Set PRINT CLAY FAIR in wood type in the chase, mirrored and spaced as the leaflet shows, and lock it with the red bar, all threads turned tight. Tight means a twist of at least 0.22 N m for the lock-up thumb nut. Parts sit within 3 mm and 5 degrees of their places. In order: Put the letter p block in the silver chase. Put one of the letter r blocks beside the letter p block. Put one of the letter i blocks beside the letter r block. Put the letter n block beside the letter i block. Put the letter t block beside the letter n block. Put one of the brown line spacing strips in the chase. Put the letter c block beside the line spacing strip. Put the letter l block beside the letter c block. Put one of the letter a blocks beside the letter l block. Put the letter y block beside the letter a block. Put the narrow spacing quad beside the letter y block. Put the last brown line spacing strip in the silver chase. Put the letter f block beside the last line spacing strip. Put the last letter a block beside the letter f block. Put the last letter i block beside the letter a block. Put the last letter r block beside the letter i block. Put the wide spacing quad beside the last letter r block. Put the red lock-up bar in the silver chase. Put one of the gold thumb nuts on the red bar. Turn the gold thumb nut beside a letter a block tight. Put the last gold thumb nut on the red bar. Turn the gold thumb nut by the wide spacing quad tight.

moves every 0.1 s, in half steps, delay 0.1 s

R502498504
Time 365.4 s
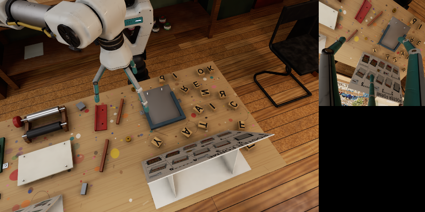C557 R473629346500600500596500529175t500404700i583548700m417548700e392572380

R502494504
R502482504e497502492
R500466506e497494489
R500450506e497482489
R502438507497500500500e500472492
R502430504e503466494
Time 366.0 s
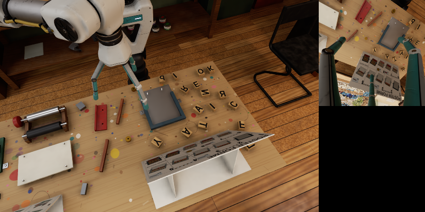C557 R473623346500600500596500529175t500404700i583548700m417548700e392569379

R503434503e504464496
R501440501500500500500e504462496
R503444503e503460497
R503444503e503460497
R503444503e503462497
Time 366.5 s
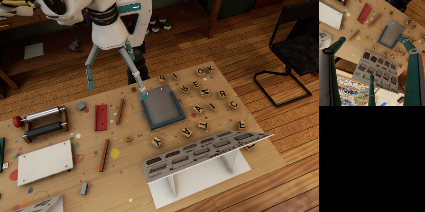C557 R473610346500600500596500529175t500404700i583548700m417548700e393561379

R503448503e501464496
R501448501e501464496
R501448501e500464494
R501448501e500462494
R503446503e501462493
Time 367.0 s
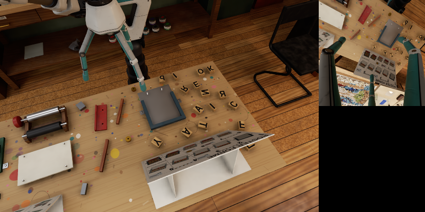C557 R473599346500600500596500529175t500404700i583548700m417548700e394553378

R501448501501500501500e501464493
R503450503e501468490
R501458501e498472487
R501472501e497486486
Re497498489
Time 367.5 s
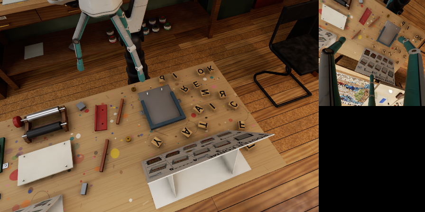C557 R473591346500600500596500529175t500404700i583548700m417548700e395546377

hold
hold
hold
hold
B499500504
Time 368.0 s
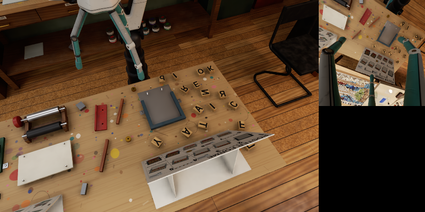C557 R473590346500600500596500529175t500404700i583548700m417548700e395546376

B497501514
B494503529
B491504544
B489505556
B487506565
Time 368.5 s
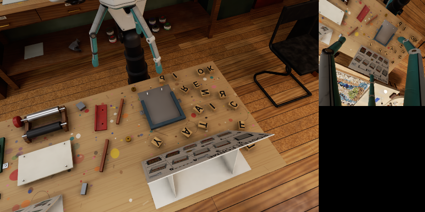C557 R489590352500600500592500540175t500404700i583548700m417548700e408546373

B485507572
B485506574
B485506573
B486505568
B488505559
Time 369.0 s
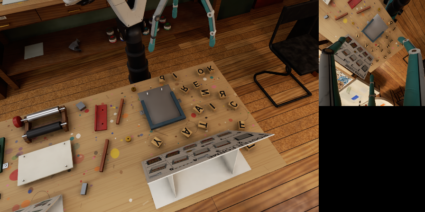C557 R523590374500600500577500564175t500404700i583548700m417548700e437546371

B491504547
B493503533
B496502518
hold
hold
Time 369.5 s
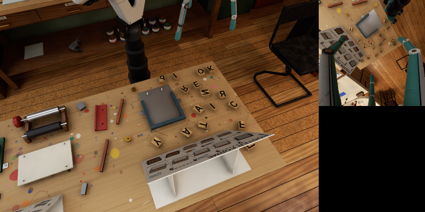C557 R532590382500600500571500570175t500404700i583548700m417548700e448546372

hold
hold
hold
hold
hold
